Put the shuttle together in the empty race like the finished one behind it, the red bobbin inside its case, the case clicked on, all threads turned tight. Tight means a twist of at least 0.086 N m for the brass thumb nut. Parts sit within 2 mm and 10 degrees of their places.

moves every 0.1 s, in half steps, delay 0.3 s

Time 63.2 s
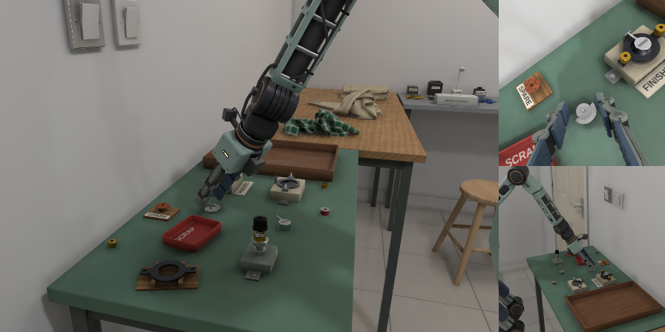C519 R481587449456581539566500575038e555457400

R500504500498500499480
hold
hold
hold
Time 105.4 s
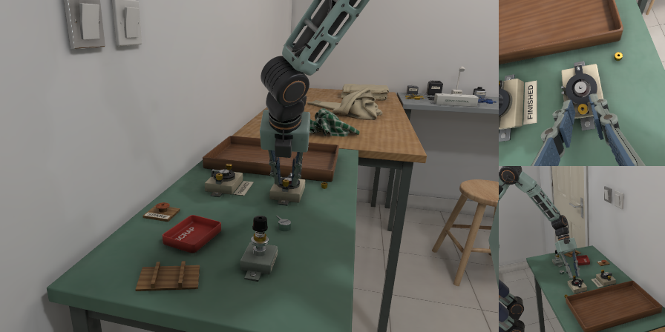C519 R524580463510584554598500482027e566453403

R502482501483466501500
R504492501473448500500e581492522
R505498504469440498500e605516553
R503500505470438497500e617546573
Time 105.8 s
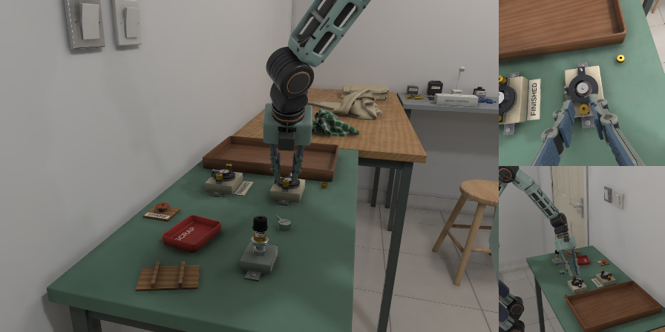C519 R524577462505586551599500490027e569451401

R500498506471438493500
R498498506470436488500e572572569
R497500501471436485500
R499504502474438481500
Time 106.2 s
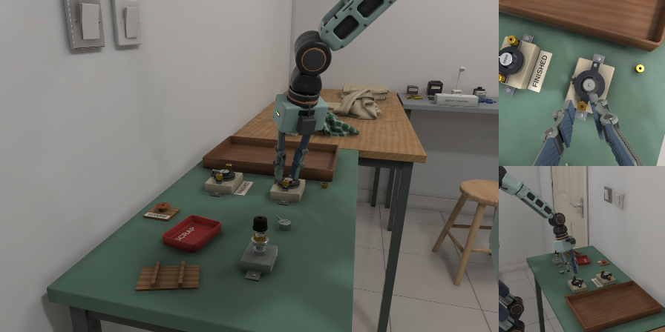C519 R525577463491595528594499534027e590454411

R498504499482450484500
R496504499489466488500
R498502499496482494500
R500500500499494497500
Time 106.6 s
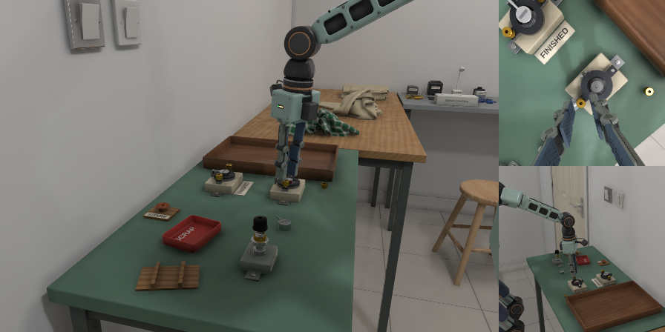C519 R524577463496600504569500573027e599469424

R500500500
hold
hold
hold
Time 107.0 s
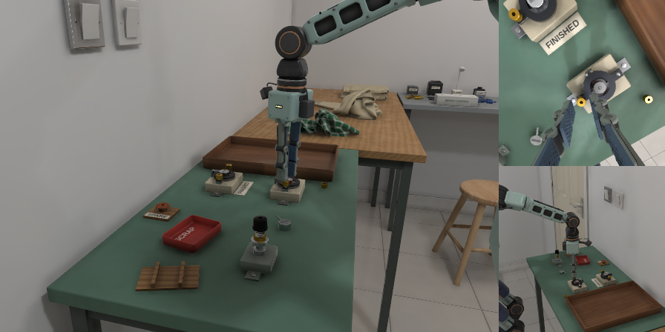C519 R524577463500600499560501580027e596474427

R500506500
R500514500
R501518498
R500516500
hold
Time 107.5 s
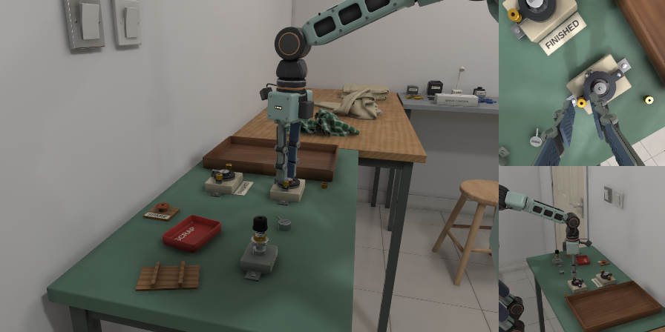C519 R524578463500600500560500580027e596474427

R502502501
R502500501500500500482
R500500500
hold
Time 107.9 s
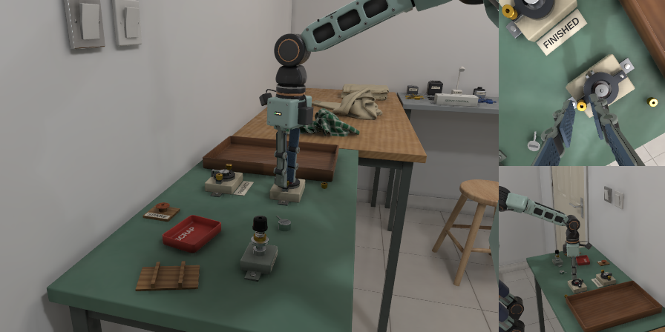C519 R524581463500600500560500580027e595475428

hold
hold
hold
R500500500500500500494
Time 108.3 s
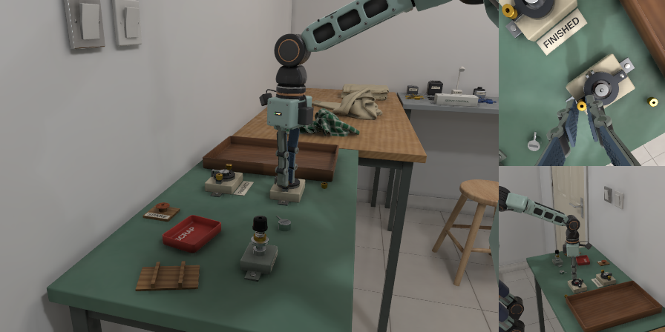C519 R524581463500600499560500580015e596475428

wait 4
R502502501
R500504500500506500500
R500504500500546500500
R500504500500588500500e485484489
R500504500499606497500
R500504500499610497500
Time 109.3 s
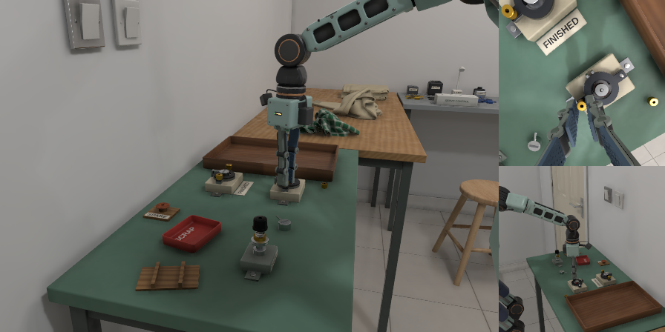C519 R524581463500600500561500579015e595475428

R500504500499610497500
R500504500498608499500
R500504500498610499500e475480486
R500504500499610497500
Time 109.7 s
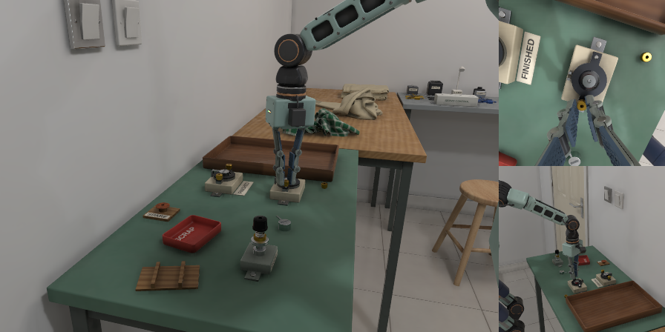C519 R524581463500600500599500517015e591470424

R500504500499612497500
R500504500499610497500
R500504500499610497500e472488483
R500504500499610497500
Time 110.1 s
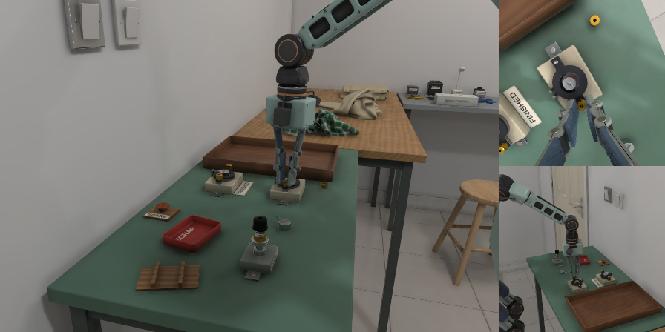C519 R524581463499600500579501439015e586465420

R500504500498610499500
R502504501498608499500
R500504500499610497500
R500504500499612497500
